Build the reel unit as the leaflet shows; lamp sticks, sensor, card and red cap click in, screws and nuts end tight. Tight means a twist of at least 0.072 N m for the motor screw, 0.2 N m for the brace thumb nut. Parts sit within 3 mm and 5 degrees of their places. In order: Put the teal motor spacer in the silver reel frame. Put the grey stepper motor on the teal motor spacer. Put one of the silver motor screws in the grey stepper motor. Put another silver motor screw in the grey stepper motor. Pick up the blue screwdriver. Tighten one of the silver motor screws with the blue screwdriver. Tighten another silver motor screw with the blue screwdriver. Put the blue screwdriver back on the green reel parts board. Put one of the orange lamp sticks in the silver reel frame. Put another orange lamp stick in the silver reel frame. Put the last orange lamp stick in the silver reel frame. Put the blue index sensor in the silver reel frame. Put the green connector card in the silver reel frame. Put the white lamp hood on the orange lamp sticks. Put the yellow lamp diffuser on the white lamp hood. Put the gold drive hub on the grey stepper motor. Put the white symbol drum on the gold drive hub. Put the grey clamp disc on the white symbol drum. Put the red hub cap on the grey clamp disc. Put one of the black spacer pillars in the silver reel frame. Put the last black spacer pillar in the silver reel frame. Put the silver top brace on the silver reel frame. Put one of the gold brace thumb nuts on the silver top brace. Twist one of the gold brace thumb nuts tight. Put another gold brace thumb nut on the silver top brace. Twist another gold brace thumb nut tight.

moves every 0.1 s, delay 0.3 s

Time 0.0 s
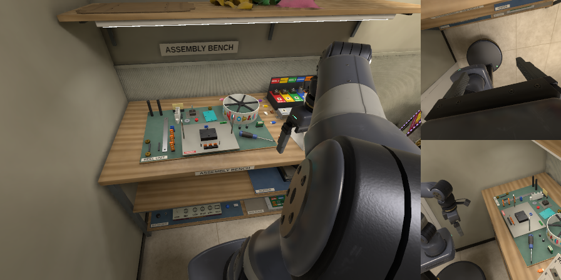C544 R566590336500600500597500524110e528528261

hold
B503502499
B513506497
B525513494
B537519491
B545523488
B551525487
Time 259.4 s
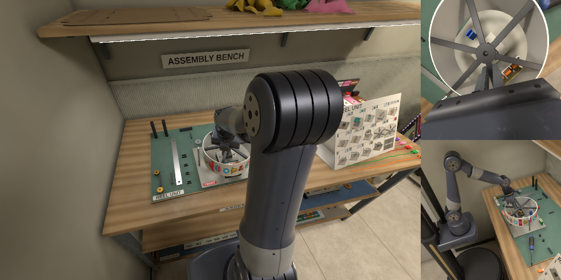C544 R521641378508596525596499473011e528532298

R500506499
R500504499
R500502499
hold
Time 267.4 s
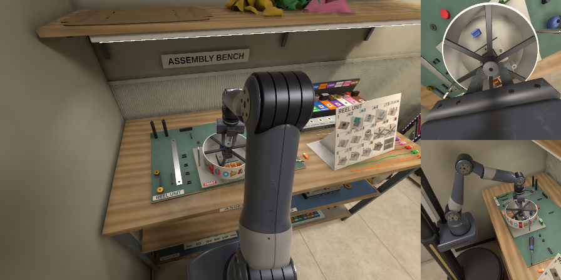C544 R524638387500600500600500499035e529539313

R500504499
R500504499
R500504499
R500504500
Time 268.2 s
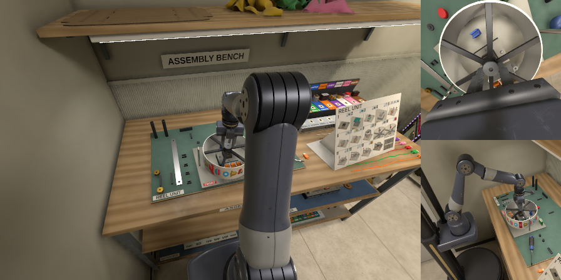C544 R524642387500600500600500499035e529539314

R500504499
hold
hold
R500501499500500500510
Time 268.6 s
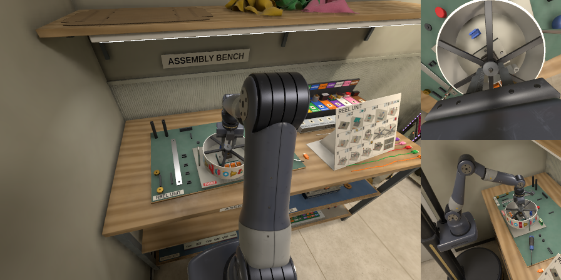C544 R524644387500600500600500499035e529540315

hold
hold
hold
hold
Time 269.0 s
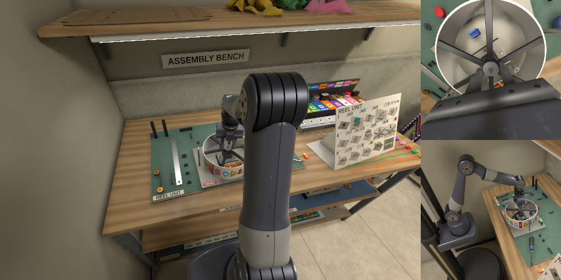C544 R524644386500600500600500499039e529540316

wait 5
R500490500
R499479502
R494476511500498500500
R487480523500495500490
R479491536500493500500
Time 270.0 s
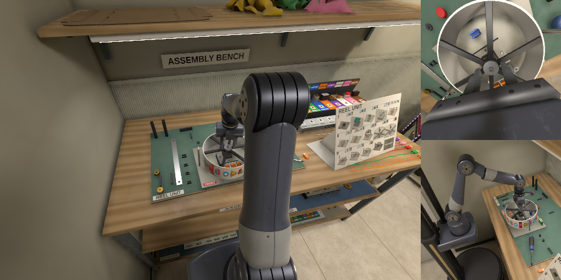C544 R523642387500600500600500499045e529540315

R474501545500491500500
R472507548500490500500
R472509547500490500500
R475518543501491500500
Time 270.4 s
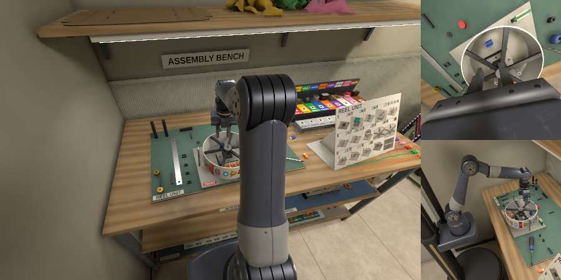C544 R517635399500600500600500507035e527543320

R478529538501493500500
R485537525501495501500
R493538512501497501500
R499531504
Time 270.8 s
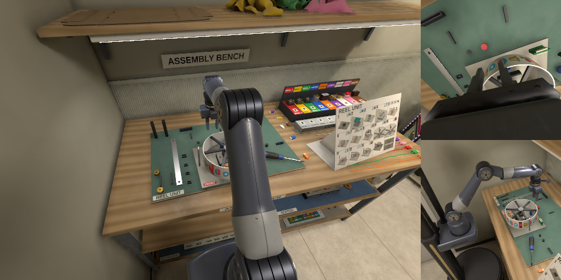C544 R505642419501600500598499521035e520558337

R500523501
R501512499
hold
hold
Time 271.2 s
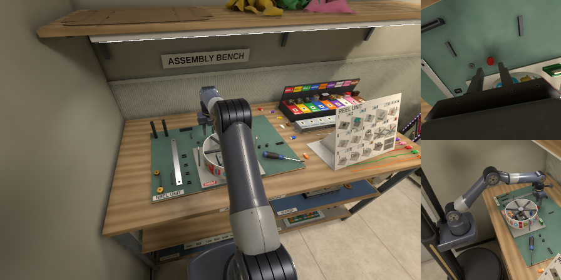C544 R502656424500600500597500524035e517570345

hold
R500506499
R499514499
R500518499
R500518499
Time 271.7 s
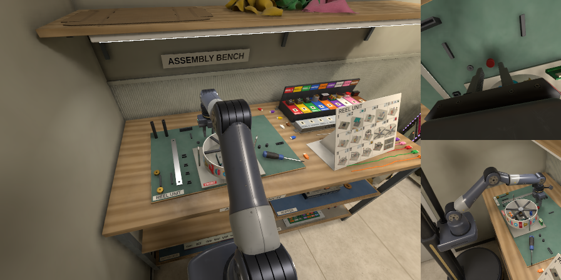C544 R502658424500600500597500524035e517571346

R501513499
R500509499
R501504499
hold
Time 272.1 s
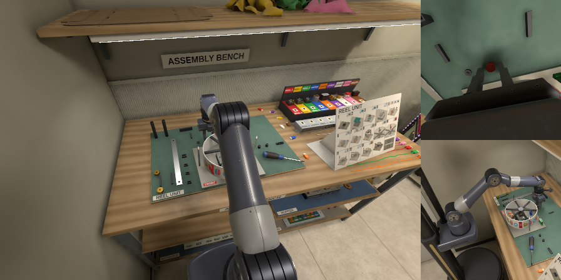C544 R502665424500600500597500524035e517574347

hold
R500499499500500500476
hold
hold
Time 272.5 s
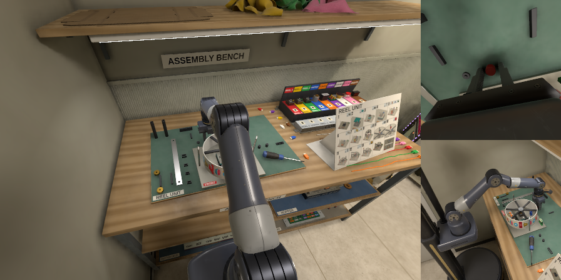C544 R502668424500600500597500524035e517575348

hold
hold
hold
R501489499
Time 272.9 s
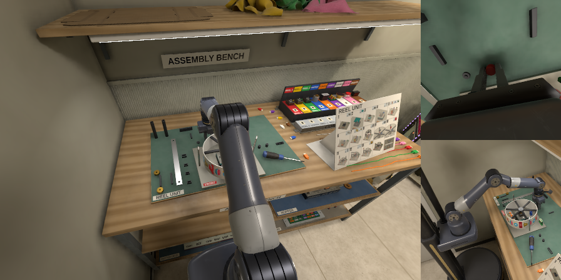C544 R502668424500600500597500524021e517575348

R501477499
R501464499
R501455498
R506450491500502500500
R511451481500504500500
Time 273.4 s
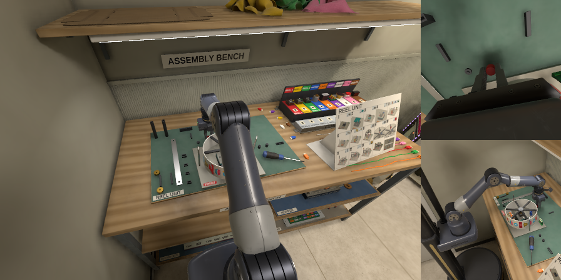C544 R502662423500600500597500524021e517573347

R519459469500506500500
R524468460499508500500
R527475456499509500500
R528477454500509500500
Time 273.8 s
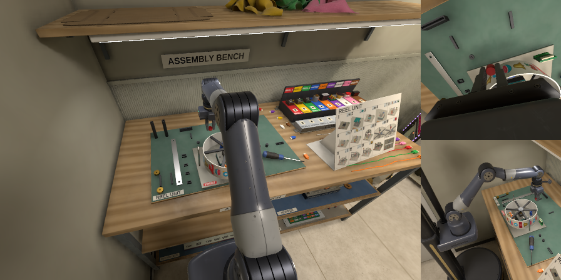C544 R505642418500600501598500520021e519562339

R528478453500509500500
R527482455499509500500
R521501466499507499500
R512521479499504499500
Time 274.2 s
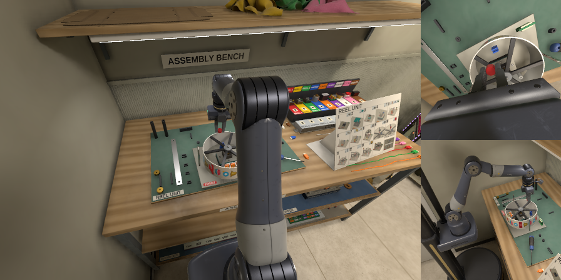C544 R516631400500600501600500507021e525545323

R505526491
R502522497
R501512499
hold
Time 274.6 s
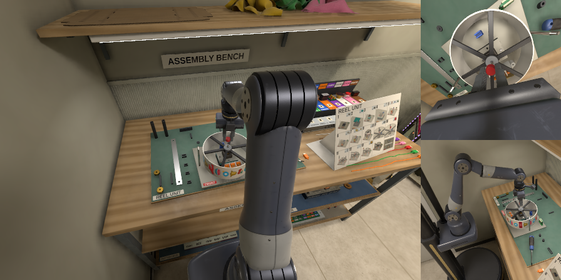C544 R523634387501600500600499499021e529538311

hold
hold
R500503500
R500506500
R500507499
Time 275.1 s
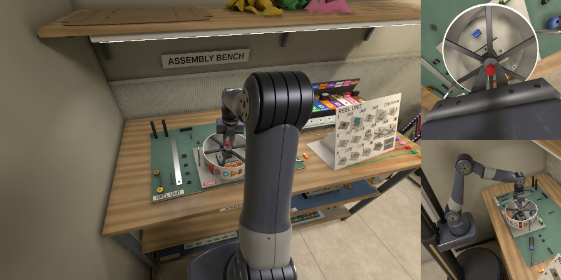C544 R524638387501600500600499499021e529539313

R501505499
R501503499
hold
hold
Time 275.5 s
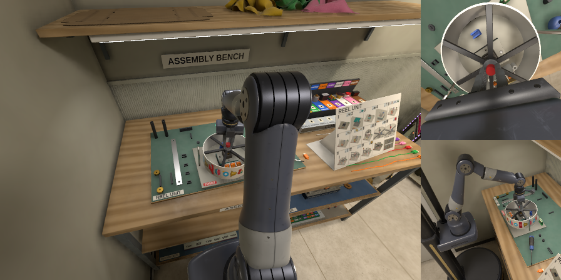C544 R524640387501600500600499499021e529539314

hold
R500502499
R500505499
R500507500
R500509499
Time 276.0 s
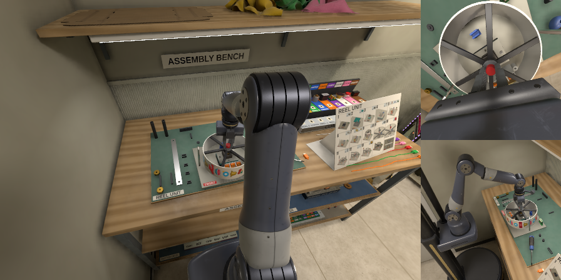C544 R524641387501600500600499499021e529539314

hold
R500508499
hold
hold
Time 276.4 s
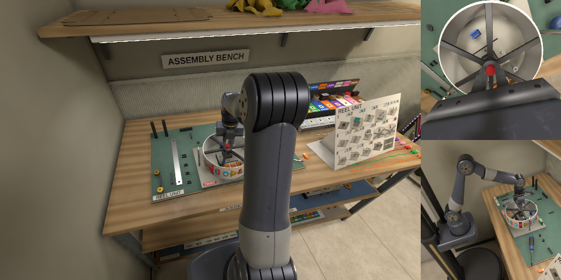C544 R524642387501600500600499499021e529540315

R500505499
R500502499
R500500499
R500499499
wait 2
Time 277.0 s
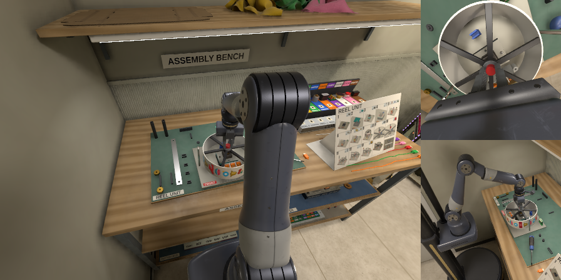C544 R524642387501600500600499499021e529540315

R500499499500500500510
hold
hold
hold
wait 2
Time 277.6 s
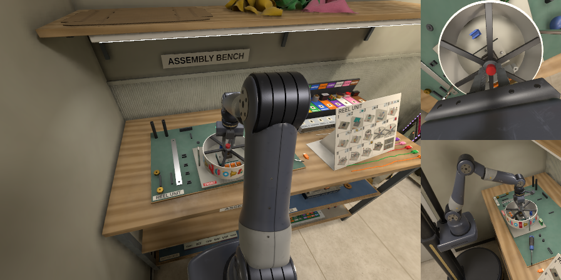C544 R524642387501600500600499499030e529540315

R501487499
R498477501501500501500
R481479510503497502500
R463488521505493503500
R451494528506491503500
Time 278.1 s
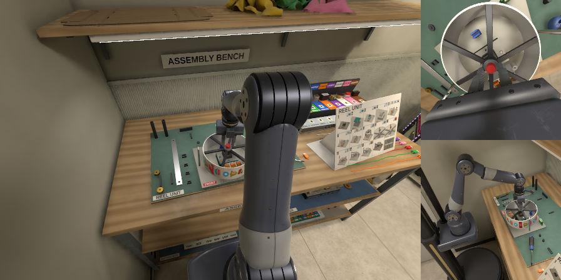C544 R524638387500600500600500499031e529539314

R447498530507490503500
R444499531508490503500
R444499531509490503500
R445498531509490503500
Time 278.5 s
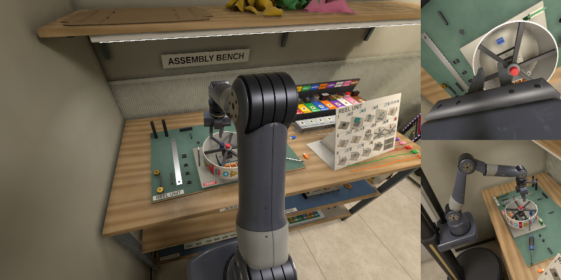C544 R507634396496600508600503509031e525540315

R444498532509490503500
R444498532509490503500
R444498532509490503500
R444498532509490503500
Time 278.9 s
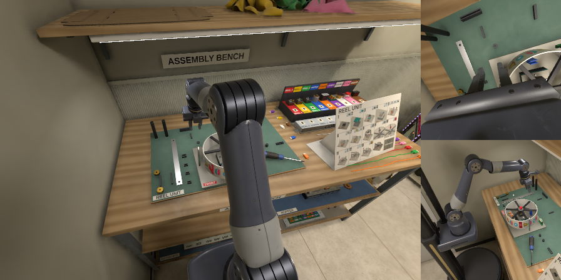C544 R483633410491598519597505525031e515547323

R446498531510490502500
R450498529510491501500
R457499525508493501500
R471505517506495501500
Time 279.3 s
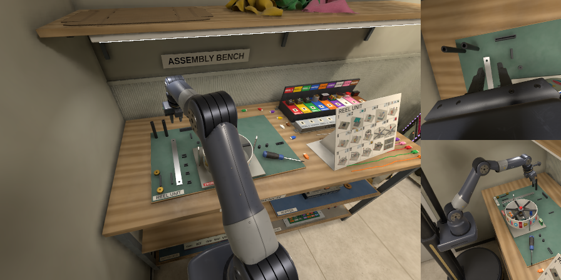C544 R458633424484594529592504539031e504558331

R484511509
R495508504502499501500
hold
hold
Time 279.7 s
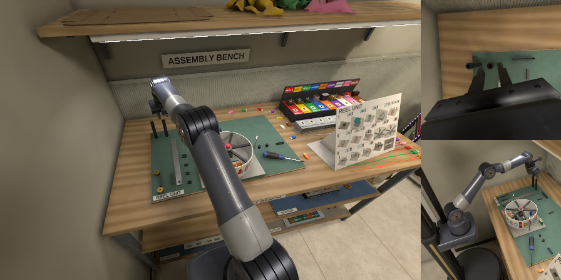C544 R442634433480591536588500548031e495572338

R502499499
R502501499
R501507499
R501514500
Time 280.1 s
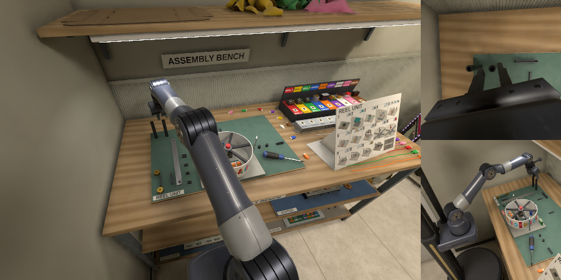C544 R441636434479591537587500549031e494574339

R501518500
R501517500
R501513499
R501508499
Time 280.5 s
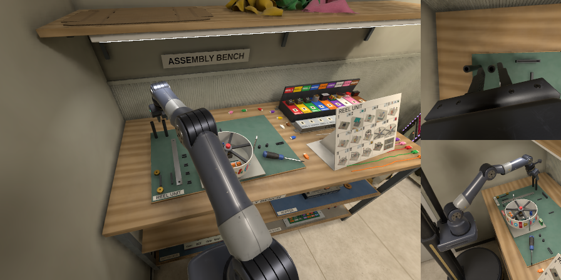C544 R441640434480591537587500549031e494575339

R501504499
hold
hold
R502499499500500500477
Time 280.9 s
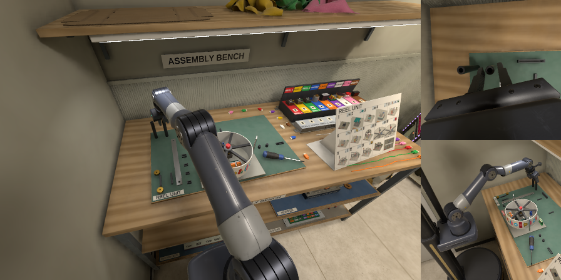C544 R441646434479591537587500549031e493576340

hold
hold
hold
hold
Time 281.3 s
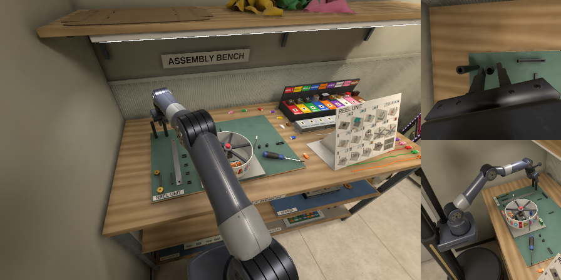C544 R441646434480591537587500549024e493577340

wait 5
R501498499
hold
hold
hold
R501489499
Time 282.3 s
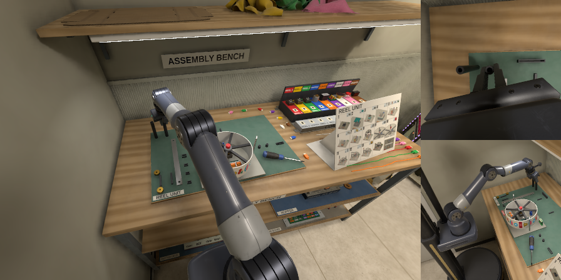C544 R441646434480591537587500549016e493576340

R501478499
R501471499
R504470499500501500500
R516469495498505500500
R531469490497511500500
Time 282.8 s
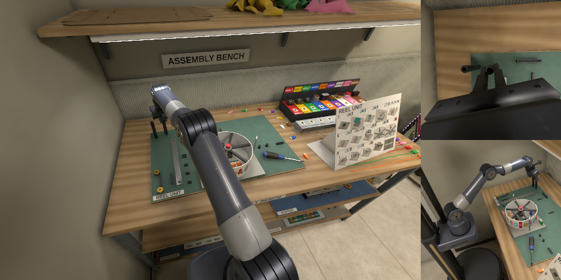C544 R441642434480591537587500549016e494575339

R546473484496517500500
R556478480495521500500
R561481479495523499500
R561482480495524499500
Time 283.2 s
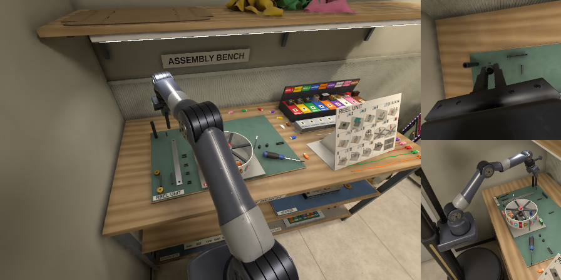C544 R448629432482591537591501541016e497568336

R561481480496524499500
R561481480497523499500
R560481479498523498500
R561481479498523498500
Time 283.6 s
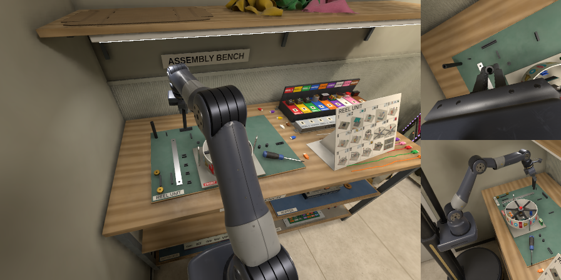C544 R475620423496594534600502505016e508553327

R561481479499524498500
R561481480500524498500
R560481479501523497500
R561481479502524497500
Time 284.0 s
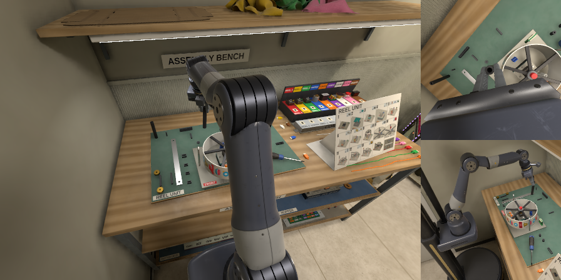C544 R498613415507595531597501475016e518543318

R560481479502524497500
R561481480503523497500
R561480480503523497500
R557484480504522497500
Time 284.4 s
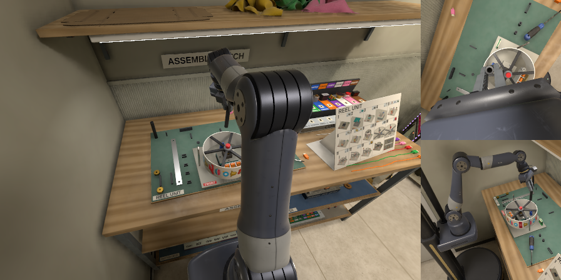C544 R526604405522594527579499439016e526536308

R545501484503517497500
R531519489502512498500
R516526495
R505523498501502499500
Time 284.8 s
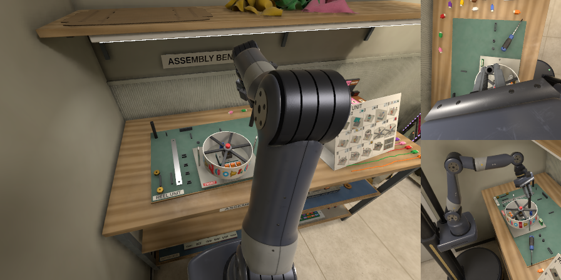C544 R551597397534591522555500417016e532533301

R500513499
hold
hold
hold
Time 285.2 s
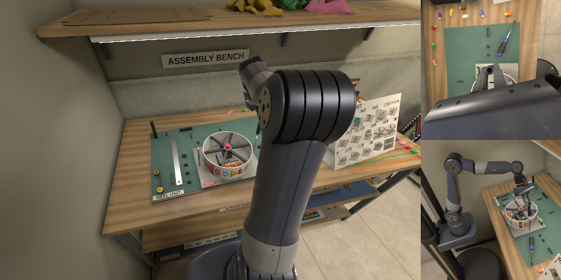C544 R557606395537590521548500412016e533533301

hold
hold
R500500500
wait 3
R500503499
R500507498
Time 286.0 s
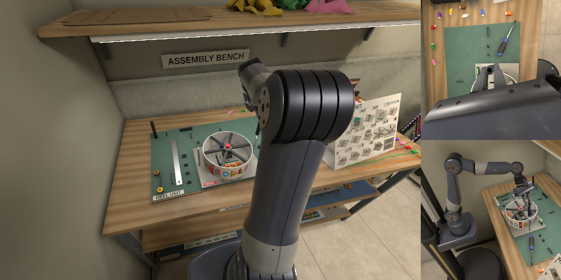C544 R557607395537590521548500413016e533533301

R501508499
R501506499
hold
R500501499
hold
